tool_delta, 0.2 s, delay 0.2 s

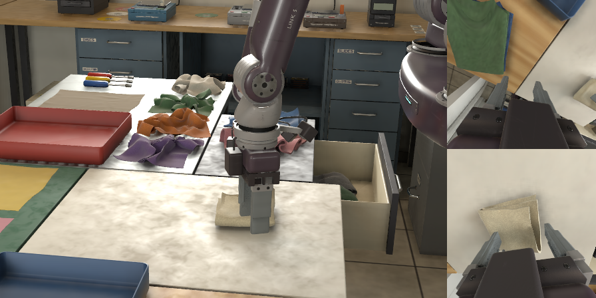R 62 606 1395, 0 100 -9, 12 9 99, 94. L 56 483 1009, 0 100 0, -23 0 97, 54. Base. Camera 1456, 1 34 94, 100 -2 0

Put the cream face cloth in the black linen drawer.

R500502525500500500500 L500500500 B500500500
